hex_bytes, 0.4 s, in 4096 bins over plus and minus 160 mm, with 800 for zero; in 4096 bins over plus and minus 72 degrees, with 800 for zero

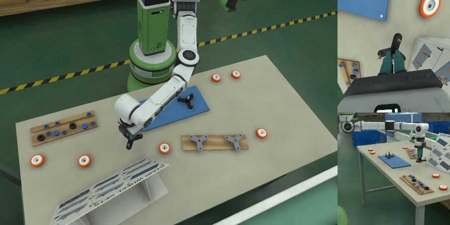R -89 935 452, 0 100 -1, 72 -1 -70, 11. Base. Camera 1041, 7 85 52, 100 -8 0

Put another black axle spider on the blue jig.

C286FC694804800682FEB800800800
